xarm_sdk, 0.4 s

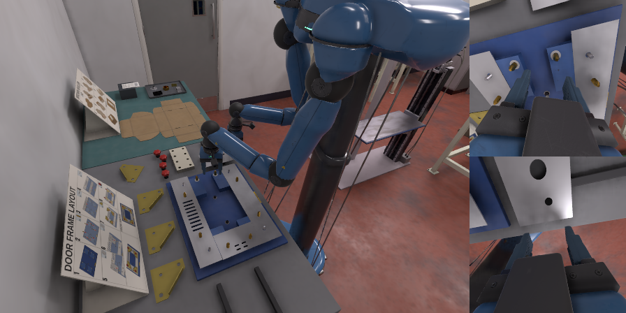R 272 -237 51, 3 2 -100, 35 -94 0, 60. L 383 -25 93, -1 -3 -100, -100 5 0, 60. Base. Camera 358 791 861, -7 -76 -64, -100 7 3
right.set_servo_cartesian([272.0, -237.1, 51.2, -179.8, -2.2, 20.3])
right.set_gripper_position(546)
left.set_servo_cartesian([382.7, -25.3, 92.9, 179.8, -1.7, -93.0])
left.set_gripper_position(541)
base.move(0.0, 0.0, 0.0)

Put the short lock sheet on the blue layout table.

right.set_servo_cartesian([272.0, -237.1, 51.6, -179.8, -2.2, 20.4])
left.set_servo_cartesian([426.8, -108.6, 91.9, 180.2, -1.9, -132.3])
base.move(-0.1, 0.0, 0.0)
